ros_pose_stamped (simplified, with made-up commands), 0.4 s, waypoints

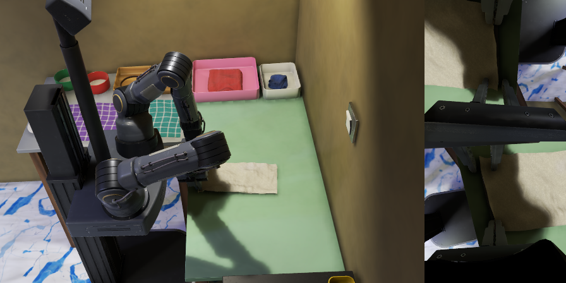R 293 25 17, 16 21 -96, 99 -10 14, 2. L 293 143 17, 7 -1 -100, -99 10 -7, 28. Base. Camera 435 -1176 1368, -5 73 -68, 100 1 -6
right_pose: {position: {x: 0.2928, y: 0.0252, z: 0.0172}, orientation: {x: -0.729, y: -0.671, z: -0.131, w: 0.024}}
right_gripper: {position: 0.0019}
left_pose: {position: {x: 0.2931, y: 0.1435, z: 0.0166}, orientation: {x: -0.670, y: 0.742, z: -0.028, w: 0.022}}
left_gripper: {position: 0.0277}
base: {forward: 0.0000, left: 0.0000, turn_left: 0.000}

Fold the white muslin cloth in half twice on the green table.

right_pose: {position: {x: 0.2924, y: 0.0261, z: 0.0173}, orientation: {x: -0.731, y: -0.669, z: -0.131, w: 0.021}}
right_gripper: {position: 0.0052}
left_pose: {position: {x: 0.2928, y: 0.1441, z: 0.0137}, orientation: {x: -0.670, y: 0.742, z: -0.028, w: 0.023}}
base: {forward: -0.0001, left: 0.0001, turn_left: -0.001}
